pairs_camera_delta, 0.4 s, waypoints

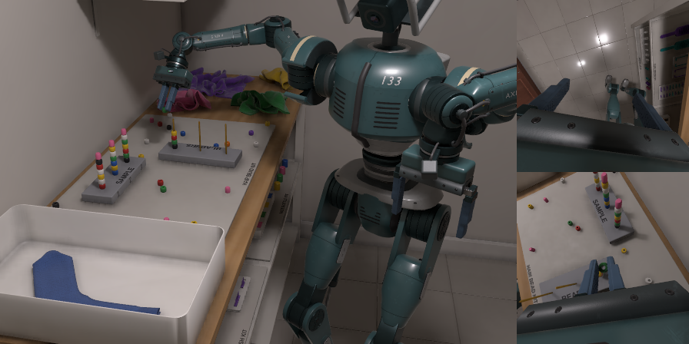R -289 -203 1765, -25 96 -13, -92 -20 34, 16. L 298 81 1004, -1 89 46, -77 -30 57, 110. Base. Camera 805, 1 -89 -46

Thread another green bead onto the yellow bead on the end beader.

R: position x=+34 y=+1 z=+21 rotation rx=+0.0 ry=+0.0 rz=-0.3 grip=-9 | L: position x=+0 y=+0 z=+0 | base forward=+0 left=+0 turn_left=+0.0
